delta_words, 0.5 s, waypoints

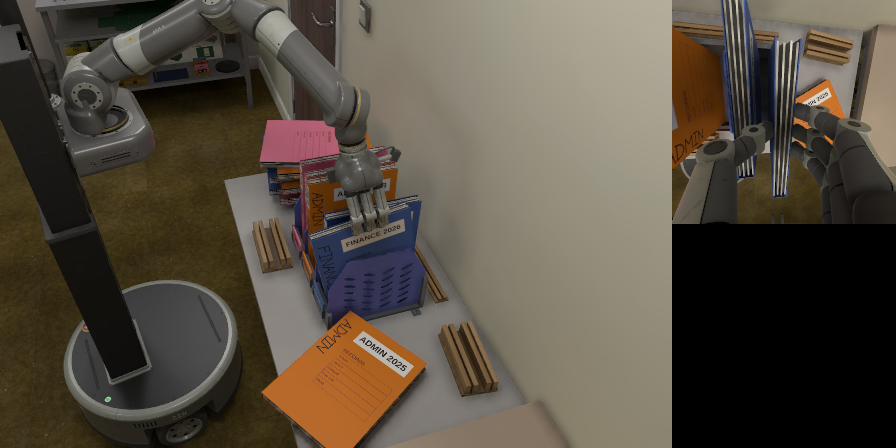R 76 845 953, 18 98 -11, 27 -15 -95, 20, tips 0 -25 176, 30 18 178, 0 19 178, -30 19 178. Base. Camera 1181, 1 67 74, 100 -1 0

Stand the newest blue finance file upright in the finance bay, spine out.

R left 1 tipaway 0 open 11t500495500i500506500m500506500r500505500 B500500500
